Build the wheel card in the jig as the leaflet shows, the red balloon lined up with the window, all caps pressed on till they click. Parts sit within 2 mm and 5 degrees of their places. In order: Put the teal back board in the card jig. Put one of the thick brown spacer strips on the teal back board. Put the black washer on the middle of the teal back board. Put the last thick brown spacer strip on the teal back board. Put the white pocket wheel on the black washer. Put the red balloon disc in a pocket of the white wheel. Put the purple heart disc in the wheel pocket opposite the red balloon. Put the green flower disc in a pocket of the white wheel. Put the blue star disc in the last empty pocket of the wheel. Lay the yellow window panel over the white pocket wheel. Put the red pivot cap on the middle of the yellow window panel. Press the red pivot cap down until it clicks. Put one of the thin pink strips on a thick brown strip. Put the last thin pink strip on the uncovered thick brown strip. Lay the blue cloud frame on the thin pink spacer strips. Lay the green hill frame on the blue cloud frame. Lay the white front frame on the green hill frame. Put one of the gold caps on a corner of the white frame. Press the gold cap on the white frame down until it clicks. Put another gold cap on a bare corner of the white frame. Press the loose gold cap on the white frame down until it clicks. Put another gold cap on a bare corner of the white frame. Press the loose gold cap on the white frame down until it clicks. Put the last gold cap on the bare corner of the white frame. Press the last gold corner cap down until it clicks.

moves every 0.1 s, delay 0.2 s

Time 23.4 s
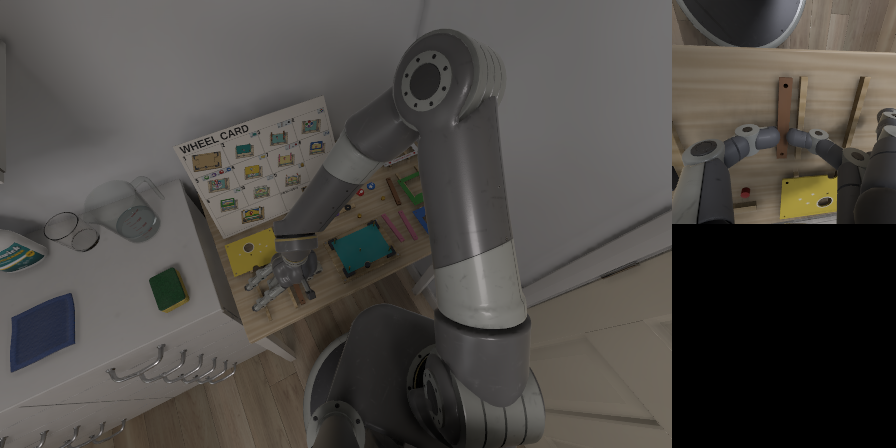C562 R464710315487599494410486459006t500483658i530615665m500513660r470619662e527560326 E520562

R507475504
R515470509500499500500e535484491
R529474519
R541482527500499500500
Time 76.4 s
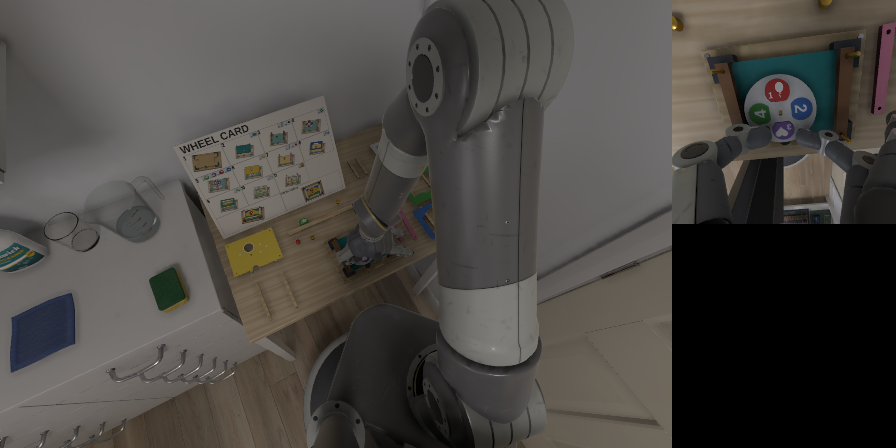C562 R514705332499600503596500529027t500473658i530624657m500524660r470625657e524539306 E520562

R469488521500498499500
R458494529499496498500
R452498534499495497500e476514509
R451500535500495497500
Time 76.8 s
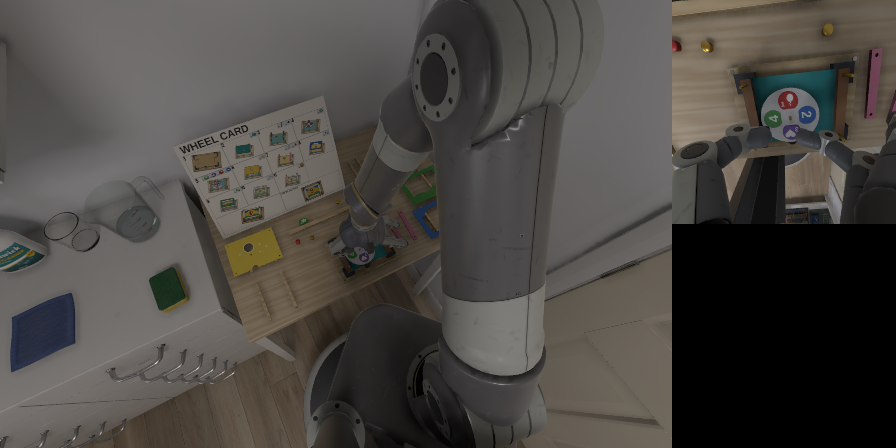C562 R502698340501600503595498532027t500473658i530624657m500524660r470625657e519538303 E520562

R451500535500495498500
R453501532500496498500
R457503530500496498500
R465509525
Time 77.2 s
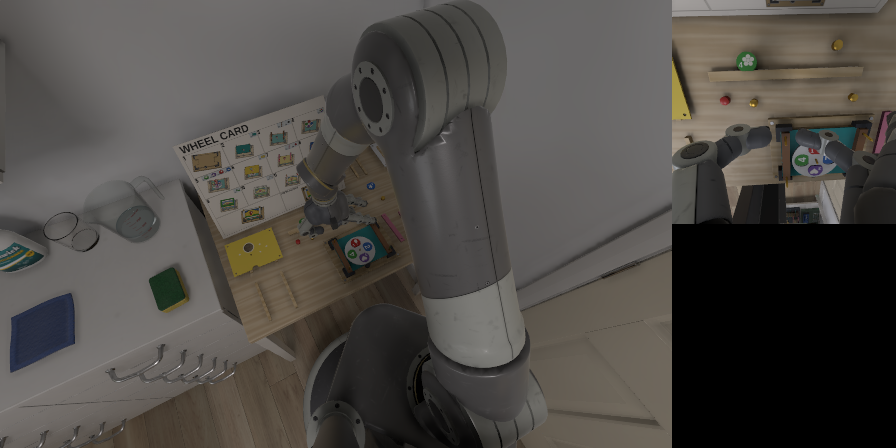C562 R481698356505600502592495539027t500473658i530624657m500524660r470625657e508547308 E520562

R474515518501498500500
R486517510
R495516505
R499510501
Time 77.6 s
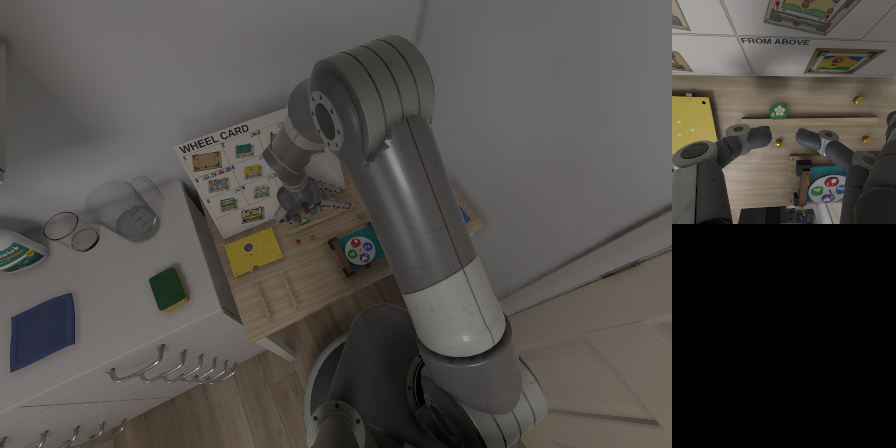C562 R469703364506600502590493542027t500473658i530624657m500524660r470625657e500557313 E520562

R500504500
hold
R501500499500500500500
hold
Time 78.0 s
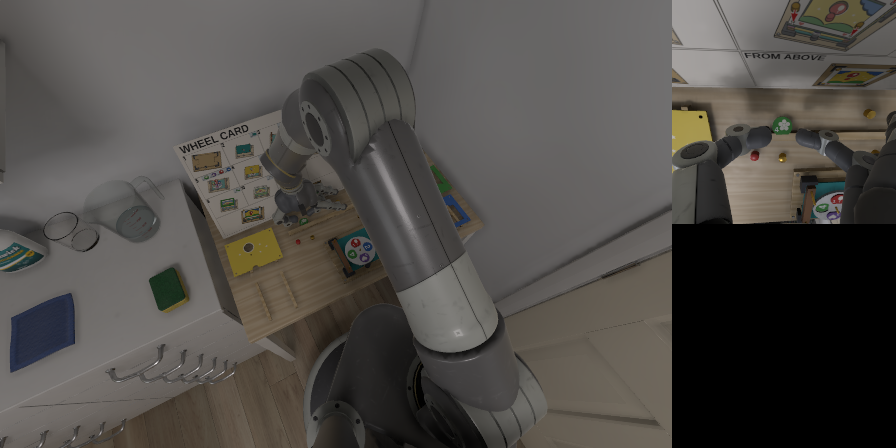C562 R468707365506600503591493542027t500473658i530624657m500524660r470625657e499558314 E520562

R501504500498499502500
R500509500496497505500
R501512501497498504500
R501511500499500502500
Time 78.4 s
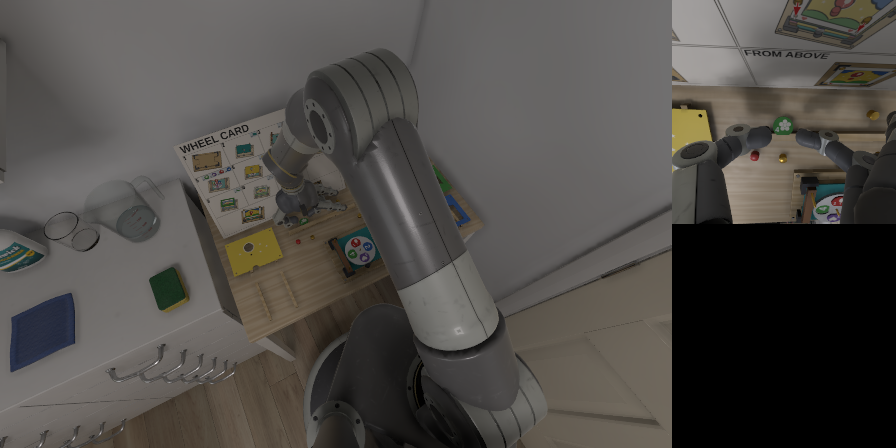C562 R468709364502600499590499544027t500473658i530624657m500524660r470625657e502560317 E520562

R499506499
hold
hold
hold
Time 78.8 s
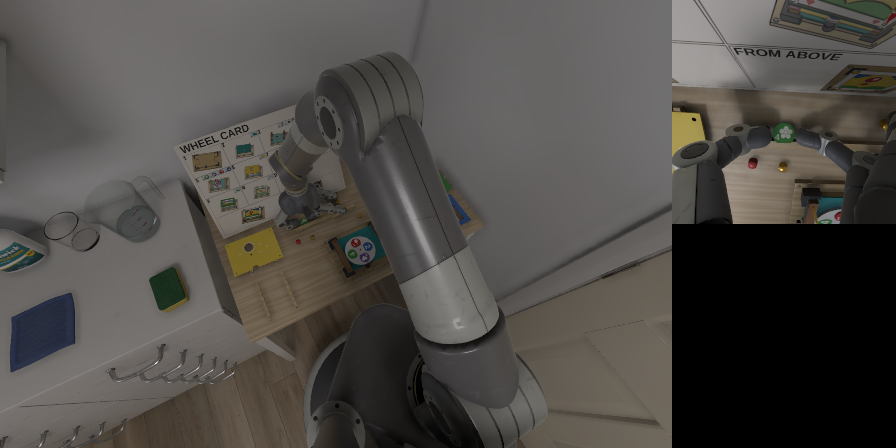C562 R468712365501600499590499544027t500473658i530624657m500524660r470625657e502562319 E520562

hold
Rt500505500m500495500
R501501500
Rm500495500
Rt500504500m500495500
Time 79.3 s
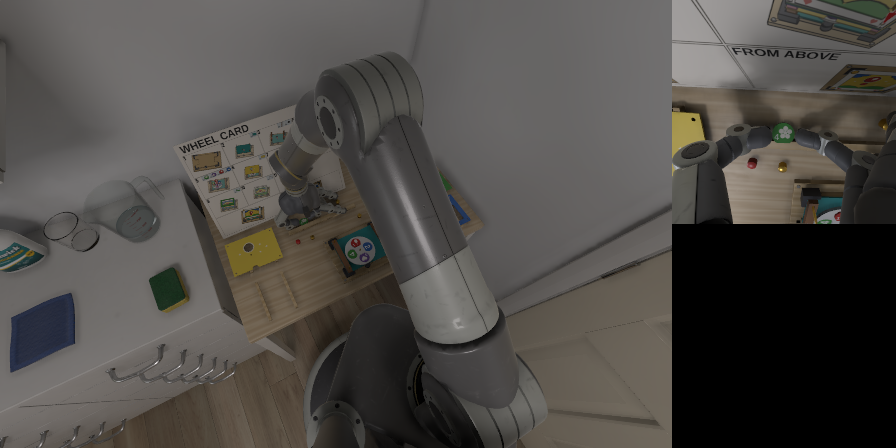C562 R468712365501600499590499544021t500476658i530624657m500521660r470625657e502562319 E520562

Rt500500499i500499502m500497499r500499501
R500501500i500496504m500497498r500497503
Ri500494505r500495504
Ri500493506m500498499r500495504
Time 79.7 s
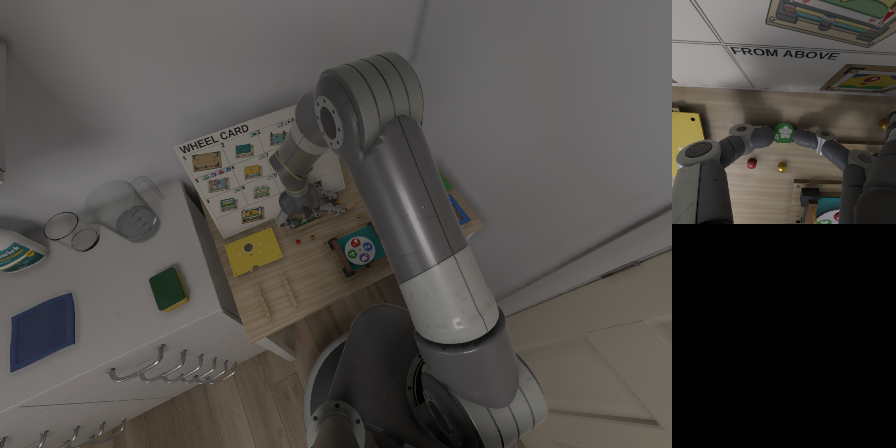C562 R468712365501600499590499544020t500476658i530624658m500520660r470624658e502562319 E520562

R500498500i500494505r500496503
R500495500t500502499i500494505r500493505
R500490500i500496503r500493505
R501484499500499501500i500498501r500494505
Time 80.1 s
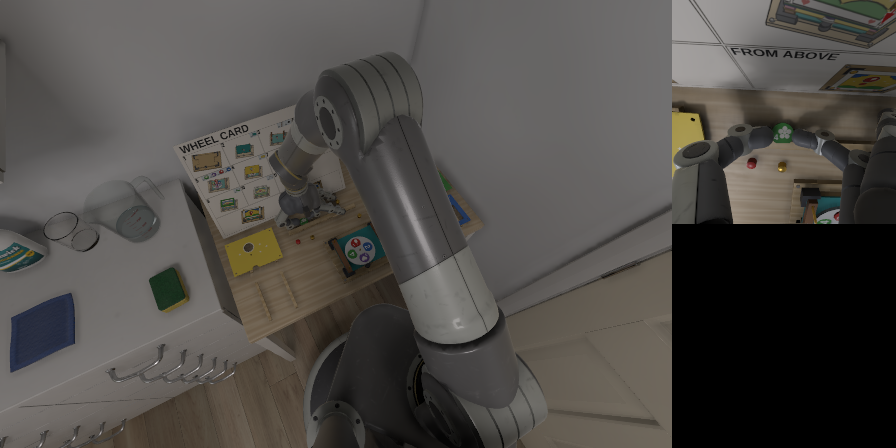C562 R469711364501600499590499544021t500476658i530615665m500520660r470617663e503562319 E520562

R504475497500496501500
R509469493499492502500i500499500r500497502
R518474485498481504500i500498501r500499500
R528483479498471506500e546479499
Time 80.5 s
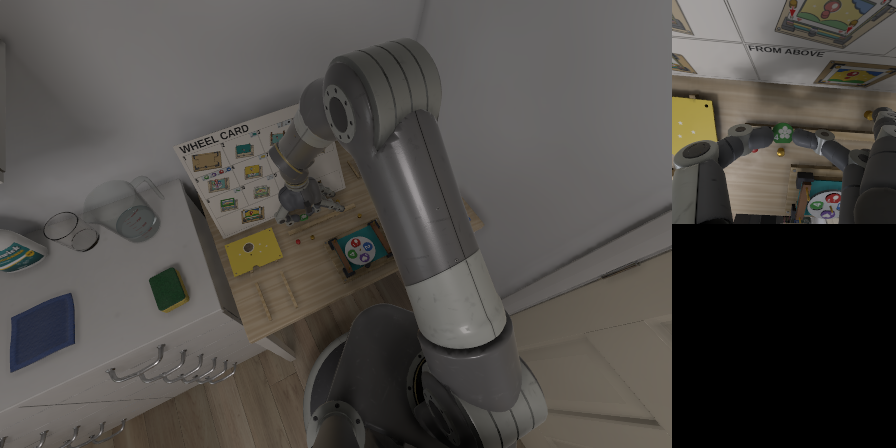C562 R470701363499600499587501550021t500476658i530613666m500520660r470613667e508554315 E520562

R530492478498466507500r500500499e551486504
R529498478499464508500
R527500479500464509500
R527500479501465510500
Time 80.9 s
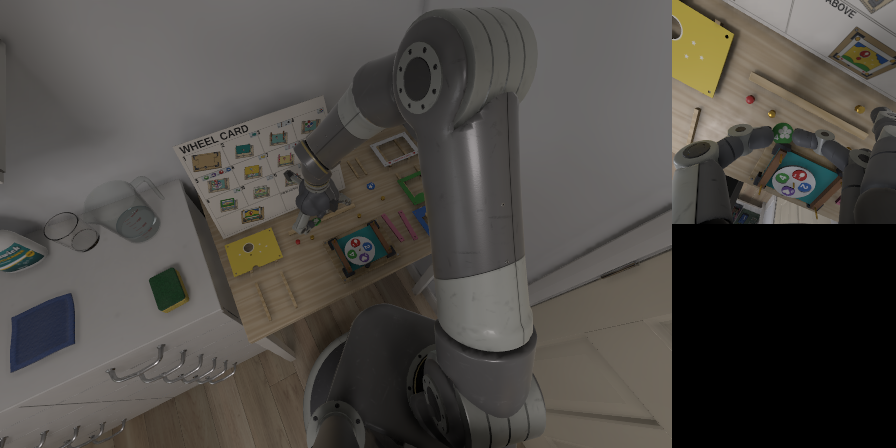C562 R484696352489599495545510589021t500476658i530612667m500520660r470611666e528547315 E520562

R527500479501465510500
R527501479502465510500
R526501480503468510500
R525501480504471509500
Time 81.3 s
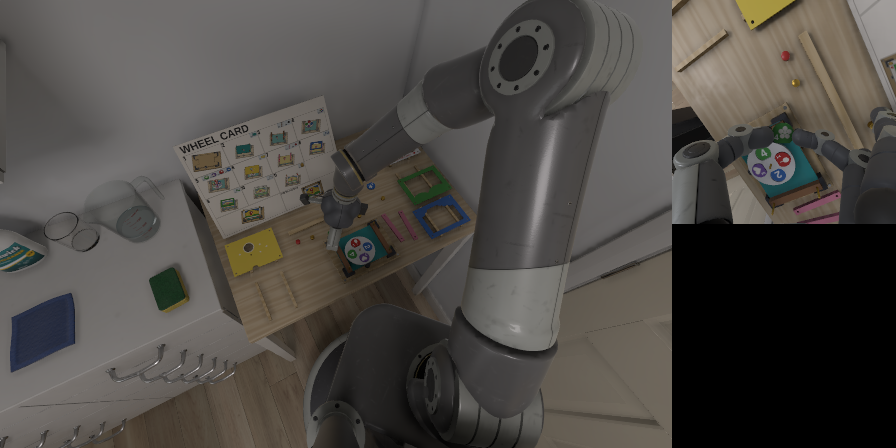C562 R494696344480597490497509600021t500476658i530612667m500520660r470612666e551547316 E520562

R523504482503476508500
R520508485502481506500
R512513491501489504500
R505514496500496502500
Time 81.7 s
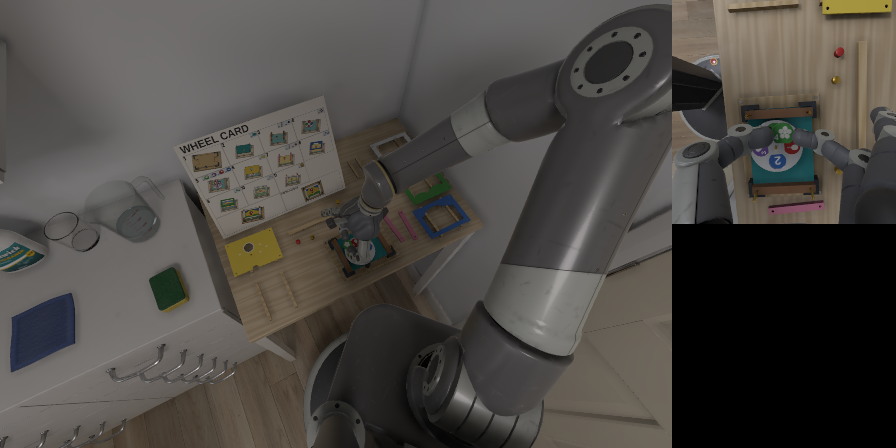C562 R504698336473595487459501591021t500476658i530612667m500520660r470612666e569550314 E520562

R501509499500499500500
R500503500
hold
hold
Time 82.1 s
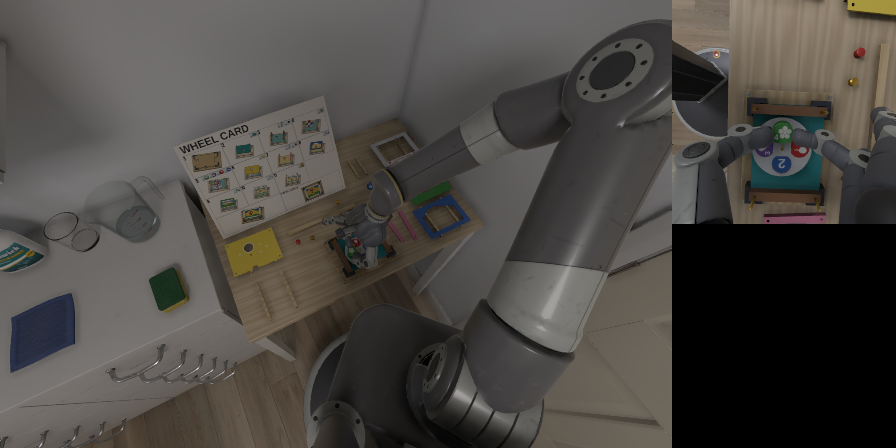C562 R505702335472595486456500590021t500476658i530612667m500520660r470612666e571553316 E520562

R500501500502500496500
R500502499503500493500
R499503499504500492500
R500505500504500493500
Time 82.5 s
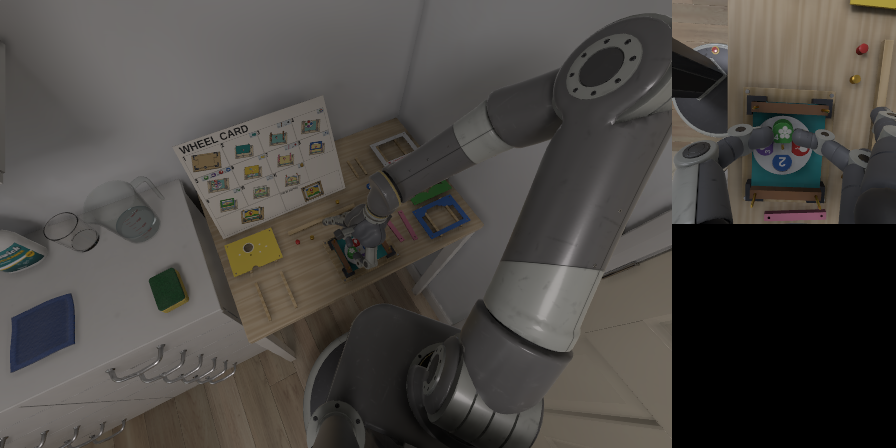C562 R505703334478597489456500590021t500476658i530612667m500520660r470612666e564551316 E520562

R501506501502500496500
R501508500501500498500
R501507500
R499504500500500500500
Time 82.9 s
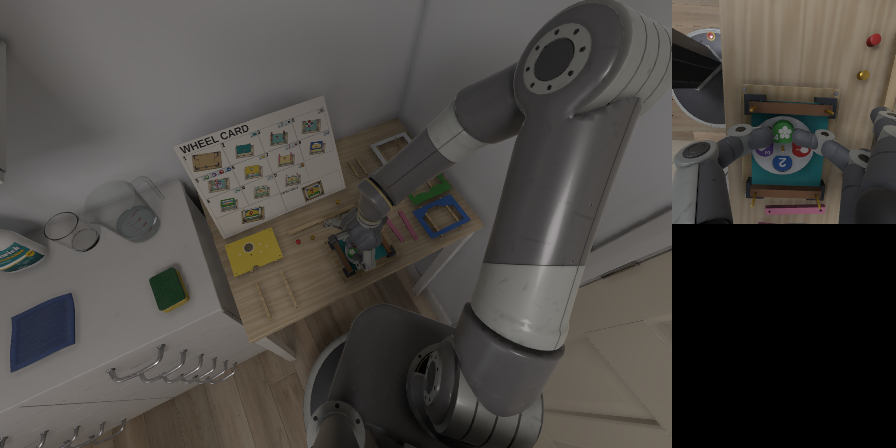C562 R506706335483598492456500590021t500476658i530612667m500520660r470612666e554549317 E520562

R498502499
R498501499500501501500
R499501500498502503500
R501501500497502506500
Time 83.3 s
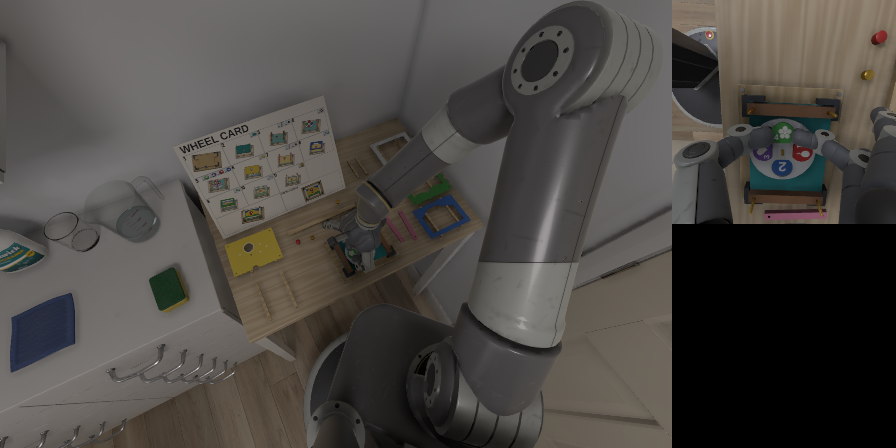C562 R505707334483598492456500590021t500476658i530612667m500520660r470612666e553550318 E520562

R502501501497501507500
R501501501498501505500
hold
R500501500500500501500
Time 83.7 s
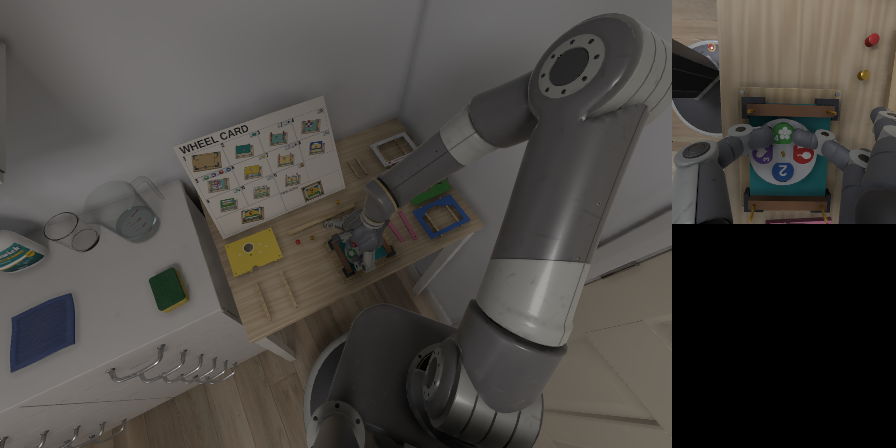C562 R505707335475596488459500591021t500476658i530612667m500520660r470612666e564554319 E520562

hold
hold
hold
hold
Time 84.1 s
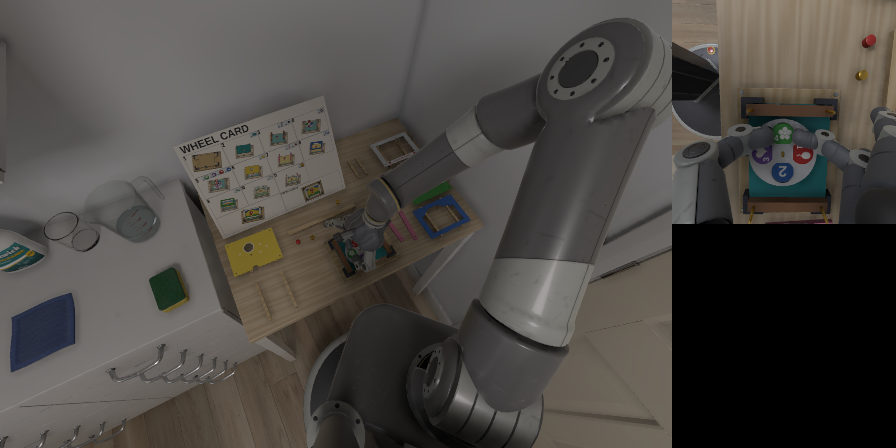C562 R505707335474596489459500591021t500476657i530612667m500520660r470612666e565555319 E520562

Rt500501500
Rm500499500
Rt500499500m500501500
Rt500497500m500503500
hold
Rt500497500
Rm500503501
Rt500498501
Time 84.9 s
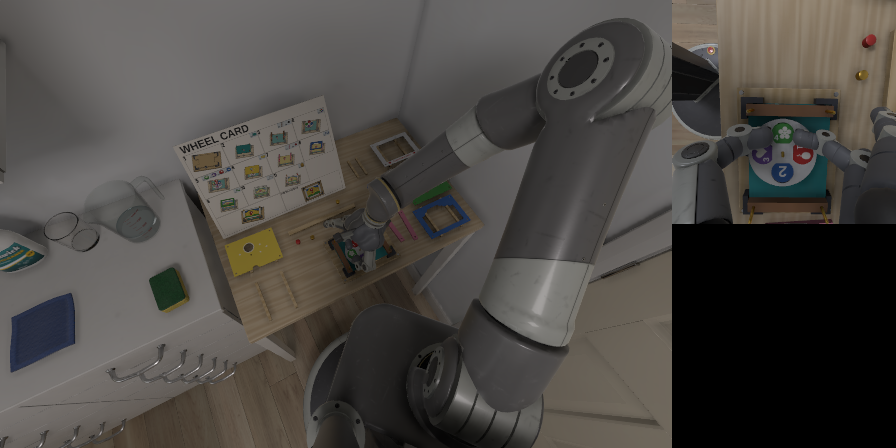C562 R505707335474596488459500591024t500474657i530612667m500521659r470612666e565555319 E520562

R500500500t500498501
Rm500502501
R500498500m500502501
R500496500
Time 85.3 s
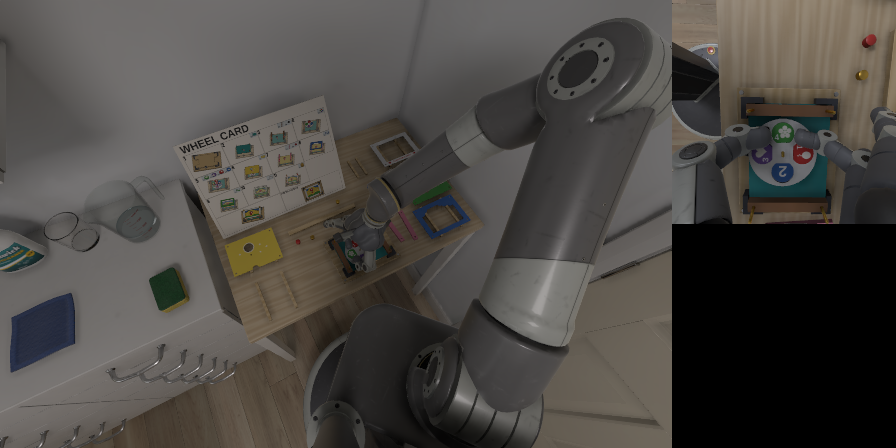C562 R505707335474596488459500591027t500473657i530612667m500523660r470612666e565555319 E520562

R500493500i500502499r500502499
R501486503499501499500t500501500i500507495r500507495
R503483511499506498500i500509493r500508495e504491490
R507489527498514495500i500509493r500508495e495494496
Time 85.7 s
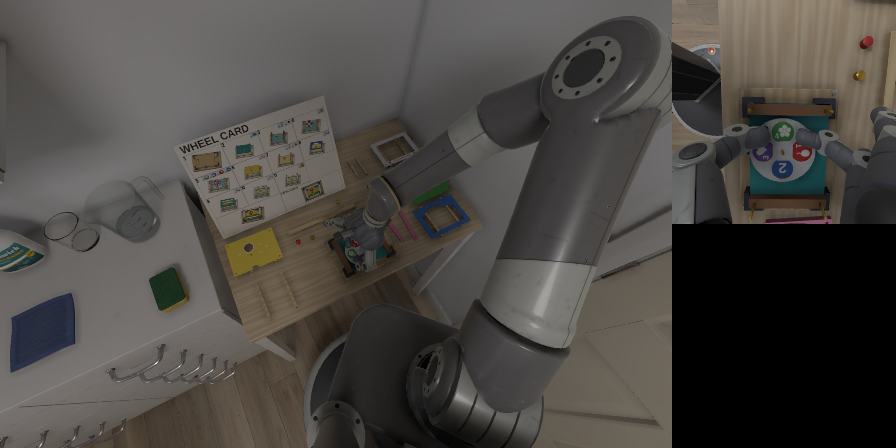C562 R505703335474596488459500591029t500472658i530614665m500524660r470614665e566552317 E520562

R511497541498523492500t500501500i500507495r500506495e483498504
R513500549498530490500r500504496
R514500551498534489500i500502498r500502498
R513499550500535489500r500505496
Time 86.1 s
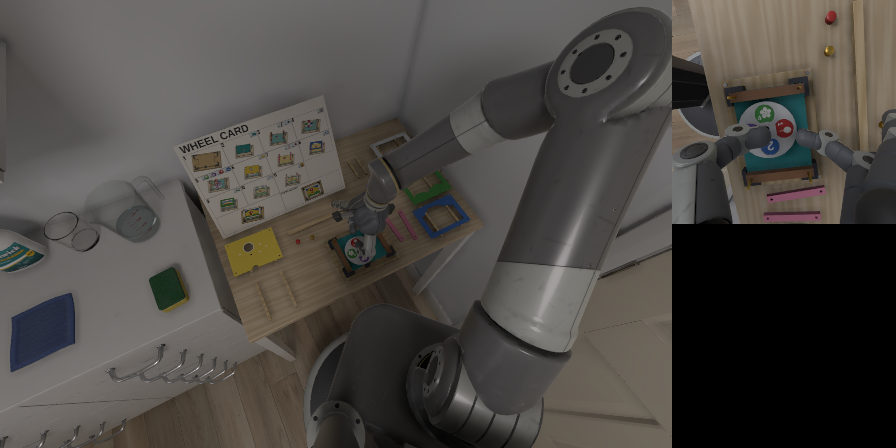C562 R510701351482598492492506599028t500473658i530624658m500524660r470621661e560551317 E520562

R513499549502535489500r500505496
R513499549503535489500r500504496
R513500549504535490500
R513500549505533491500
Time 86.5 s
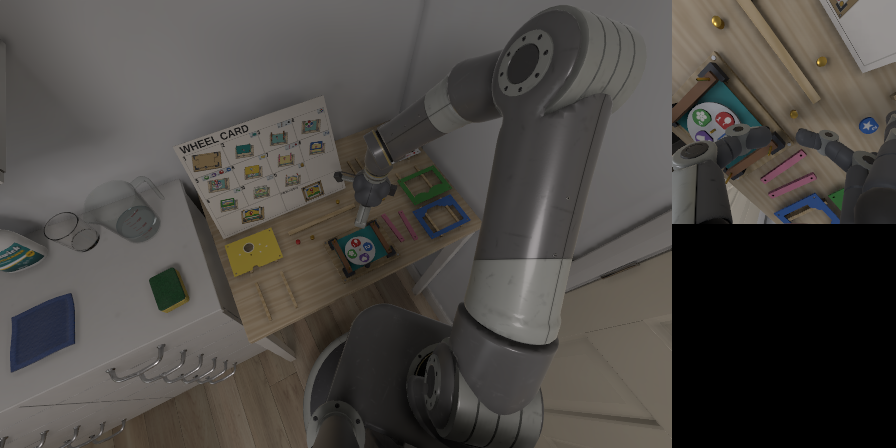C562 R516701371494600498539504592028t500473658i530624657m500524660r470624658e545552321 E520562

R513501546506529492500r500504496
R511506539505523494500
R509511530504516496500r500505496e488519512
R506515517503508498500r500505496
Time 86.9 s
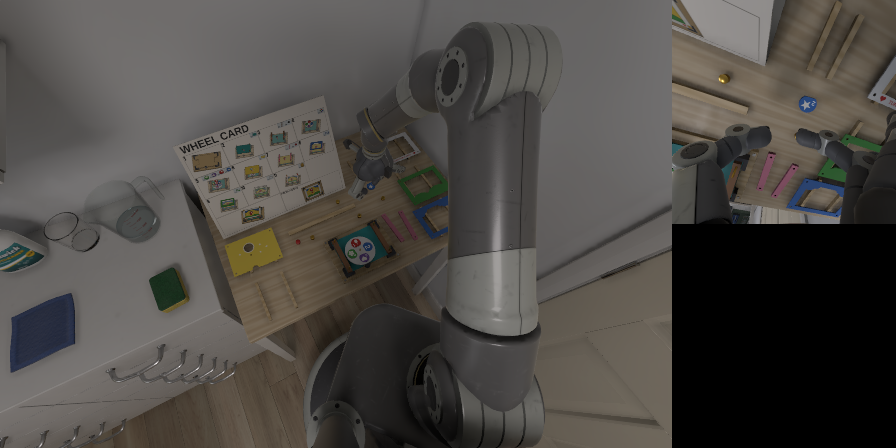C562 R522701392506600504577493563028t500473658i530624657m500524660r470621660e534559326 E520562

R502515506502502499500r500503497
R500509500
hold
Rr500503497
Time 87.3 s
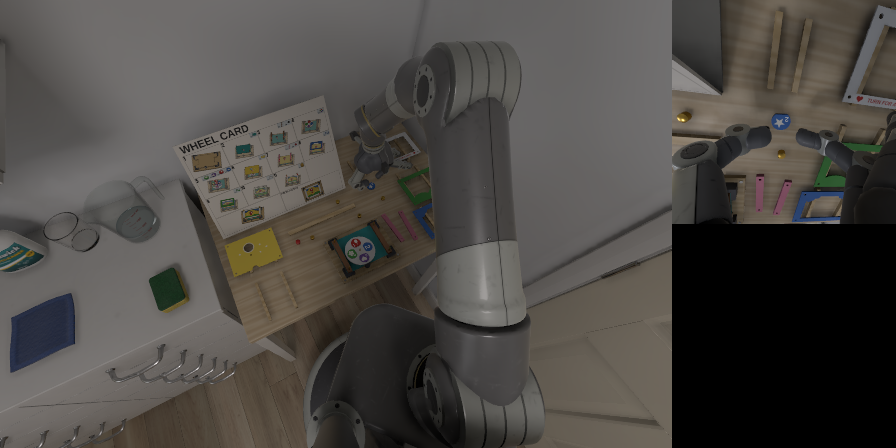C562 R524707398509599506584489554028t500473658i530624657m500524660r470624658e532565330 E520562

hold
R500502500500501500500
R500506500500502500500
R501510500500503500500
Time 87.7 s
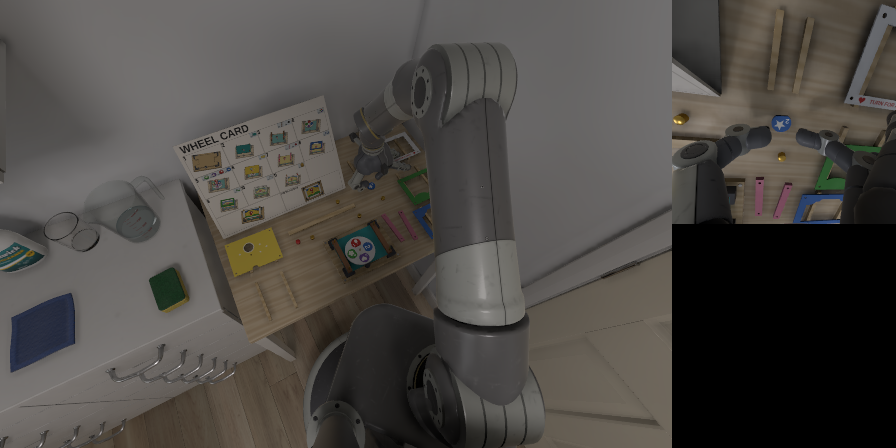C562 R524707398510599506584489554028t500473658i530624657m500524660r470622659e532565330 E520562

R501512500
R500510500
hold
hold
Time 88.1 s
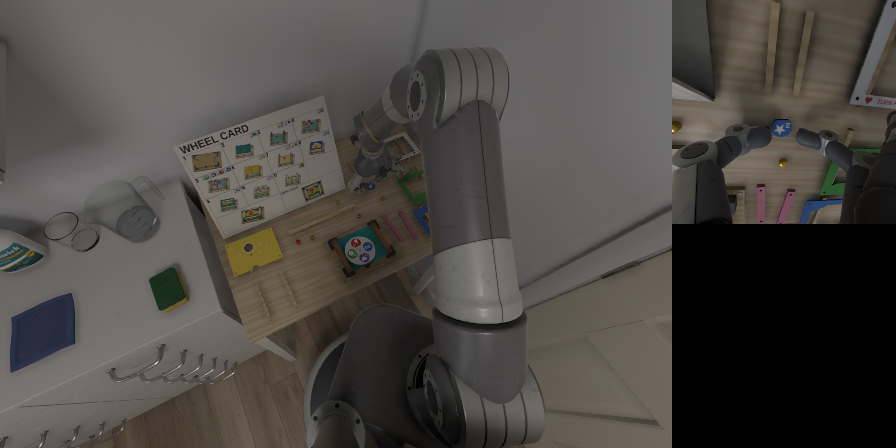C562 R524712398510599506585489551028t500473658i530624657m500524660r470623659e531568332 E520562

hold
hold
R500501500t500505500m500495500r500502498
hold
R499501500m500495500
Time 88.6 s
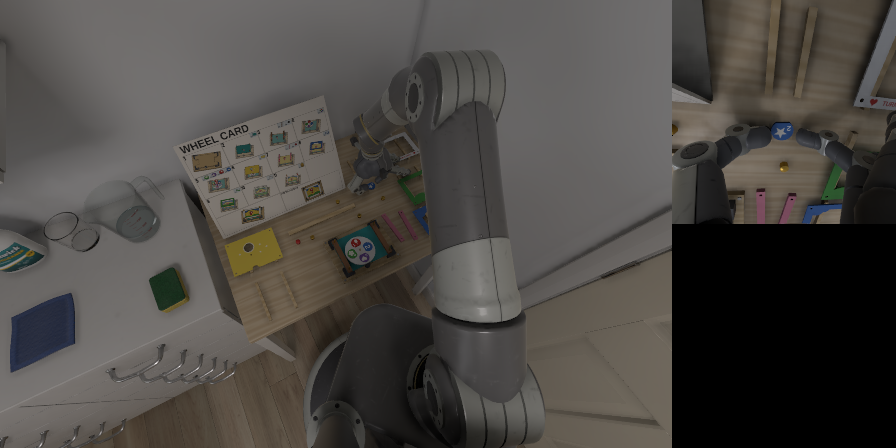C562 R524712398510599506585489551028t500473658i530624657m500524660r470623659e531568332 E520562

Rt500504500m500494500
Rm500495500
Rt500498500m500495500
Rm500495500
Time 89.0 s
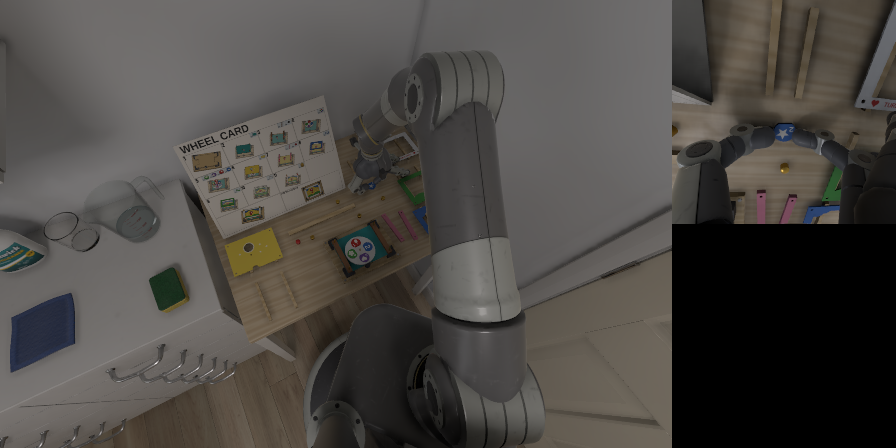C562 R524713398510599506585489551015t500478658i530624657m500517660r470622660e531568332 E520562

Rm500495500
R501498500m500495500
R501495500m500495500
R500489499t500502500m500499500
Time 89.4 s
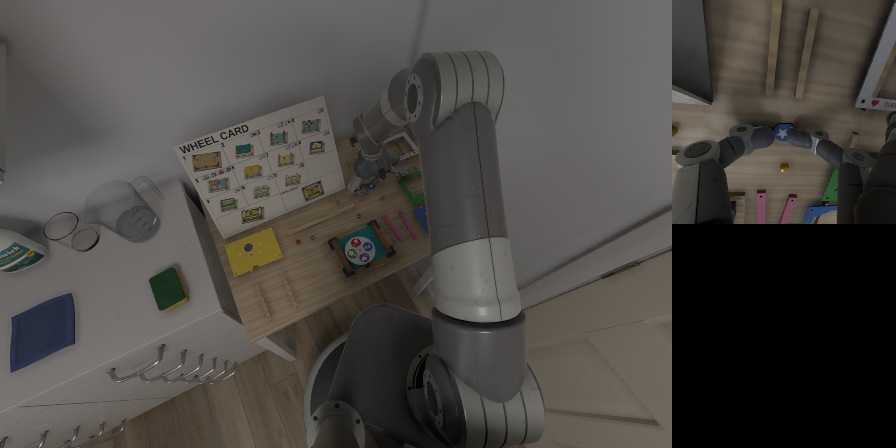C562 R524712398510599506585489551012t500476658i530624657m500512660r470622660e531568332 E520562

R499483498500499500500t500504499i500497503m500498499r500501499
R499473493500496500500t500505500i500501500m500498500r500503497
R499466485499491500500t500507500m500497500
R498471468499479501500t500506500i500501499
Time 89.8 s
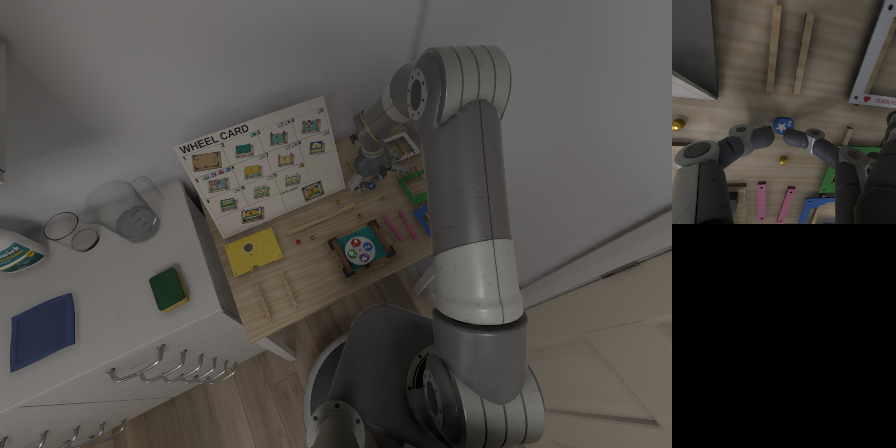C562 R523705397510599506584489554006t500479658i530624658m500509660r470621661e532562328 E520562

R496482452498468501500t500506500m500499500
R495492446498461501500t500505500
R495498448499459501500t500505500
R495501450499458500500t500505500e519483483
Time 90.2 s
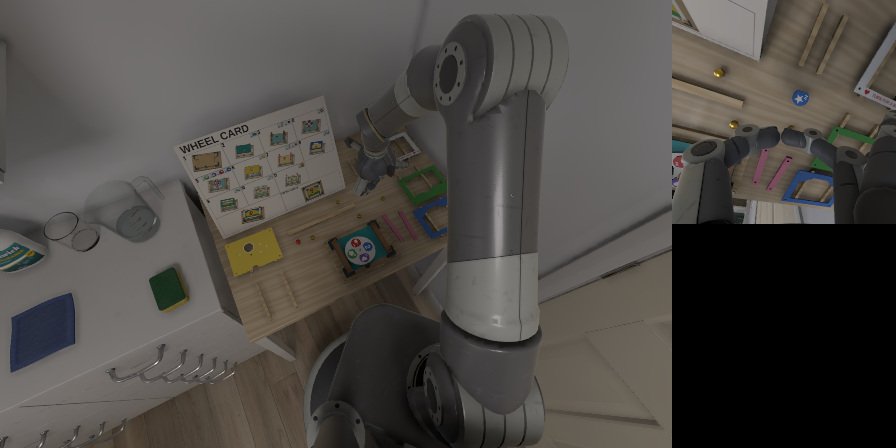C562 R522696381506599508559490580000t500484658i530622659m500507660r470621660e537547317 E520562

R495501450499458500500t500505500e517485484
R495500450500461500500t500501499i500502498m500497499r500503497e512486483
R495501451500464500500t500501498i500499500m500496498r500500499e507487483
R496504457500470501500i500498501r500499501e500491489
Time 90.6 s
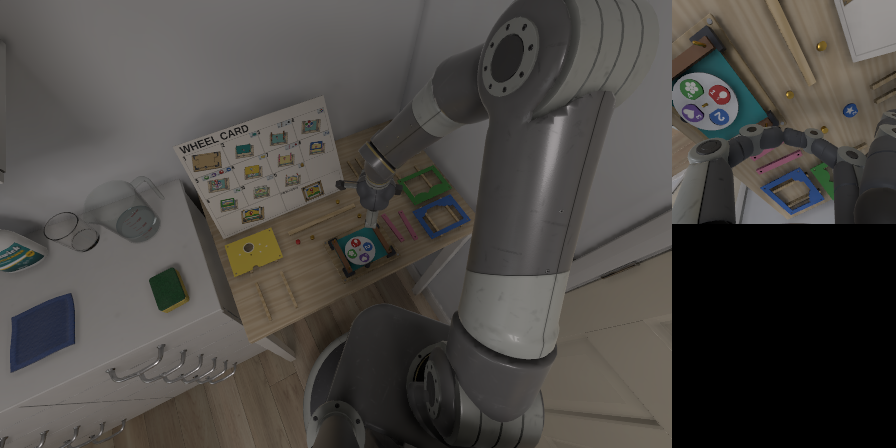C562 R519696359500599510498490599000t500488659i530622660m500508661r470621660e543540308 E520562

R497508466500478501500i500498501r500499501e493495495
R498514480500488500500i500501499e487503504
R499516492500496500500i500503498r500500499e485508509
R500511498r500499500e491506507
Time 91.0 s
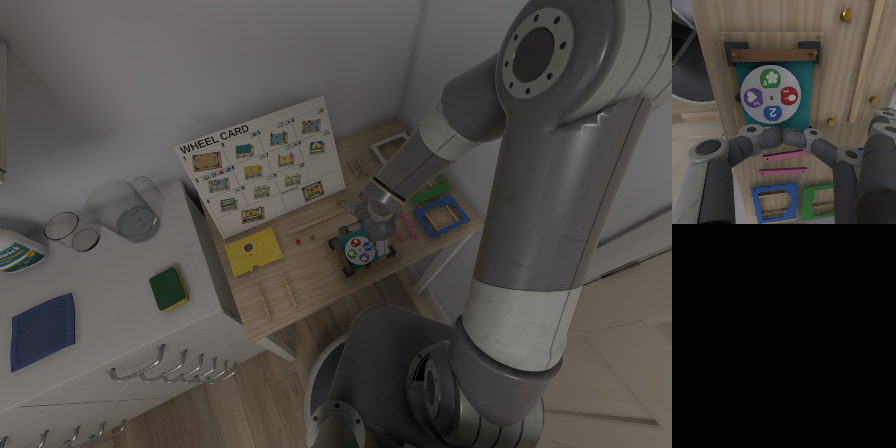C562 R517699341495599511457488589000t500487658i530614666m500507660r470618663e539537306 E520562

Re497502503
Ri500502498r500495503
Rr500495504
R500499500
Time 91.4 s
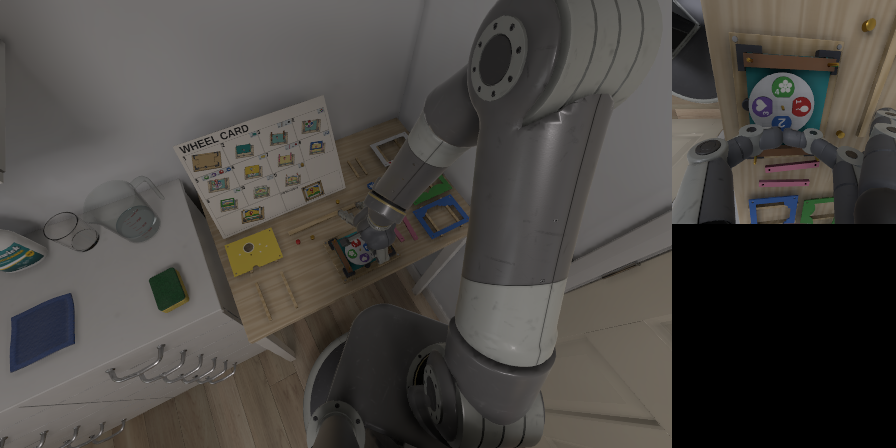C562 R517702340495599511456488589000t500487658i530616664m500507660r470616663e537539308 E520562

R500492500t500501499
R501484500
R504477502
R509475504m500498499
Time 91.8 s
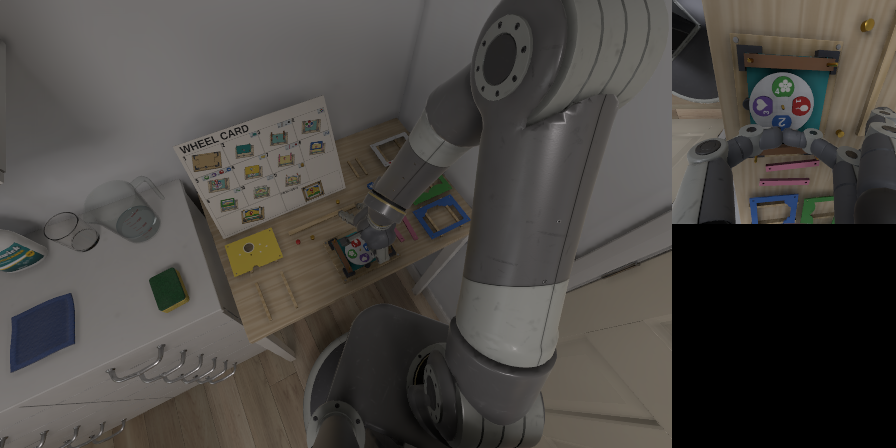C562 R517698340495599511457488589000t500487658i530613667m500507660r470612667e540537305 E520562

R515482507
R519493509
R516501509
R510505505
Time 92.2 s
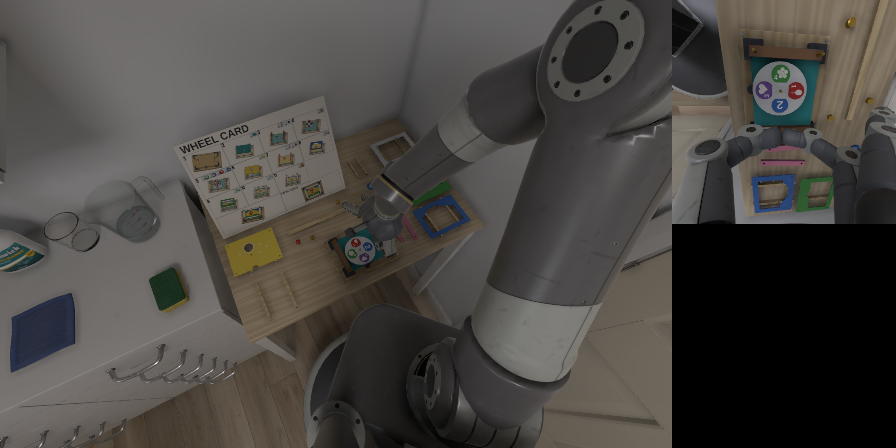C562 R523691343495599511457488589000t500487658i530612667m500507660r470612667e551533299 E520562

R505503502
hold
R500500500
Rt500501499
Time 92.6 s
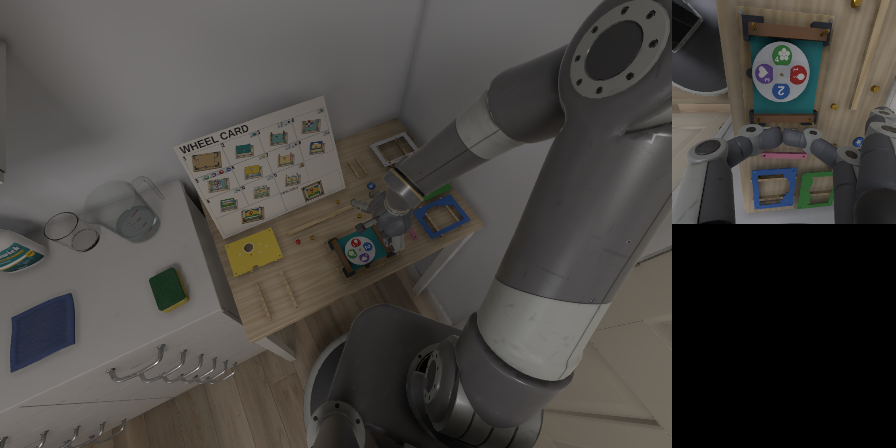C562 R526692345495599510457488589000t500487658i530612667m500507660r470612667e553535300 E520562

R500499501i500505496
R500491504500502500500t500497500m500503500r500503498
R500485509500506500500t500491501m500512500r500509493
R498489523499516500500t500487500i500511491m500517500r500512491
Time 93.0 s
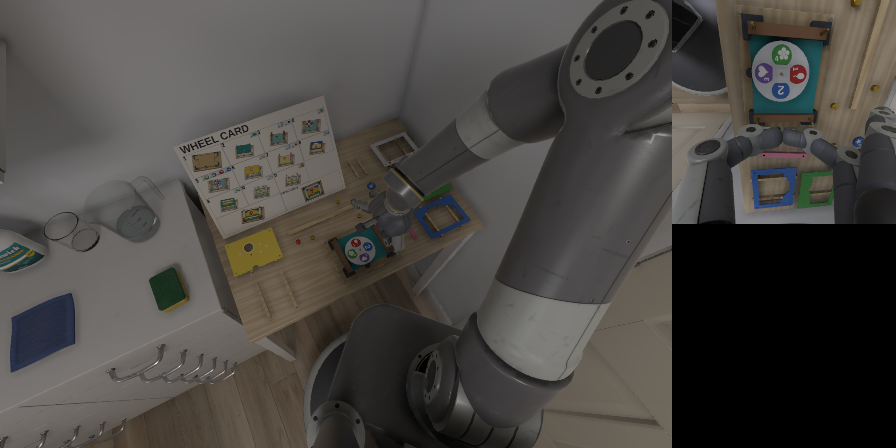C562 R526691345495599510457488590000t500487658i530613667m500507660r470612667e553534299 E520562

R497497538498527500500i500512490m500515500r500510492e496510516
R497501546498534500500i500510492e491514523
R498500547498539500500e485515523
R497499545500541499500t500499500m500501500e480515522
